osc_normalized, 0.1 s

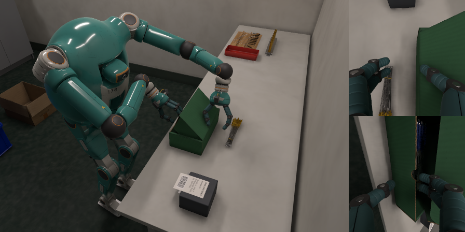R 413 70 78, 71 9 -70, 69 8 72, 46, tips 0 -32 145, 12 31 147, -12 31 147. L 611 83 113, 13 -50 -86, -99 -10 -10, 57, tips 0 34 144, 12 -41 146, -12 -40 147. Base. Camera 900 -790 894, -39 67 -63, 87 50 0

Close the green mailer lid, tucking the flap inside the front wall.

[-0.022, -0.004, 0.013, 0.005, 0.020, -0.001, 0.26, 0.000, 0.000, 0.000, 0.000, 0.000, 0.000, 0.000, 0.000, 0.000, 0.012, 0.007, 0.013, 0.004, 0.022, 0.000, -0.30, 0.000, 0.008, 0.001, 0.000, 0.000, 0.000, 0.000, 0.000, 0.000, 0.000, 0.000, 0.000]
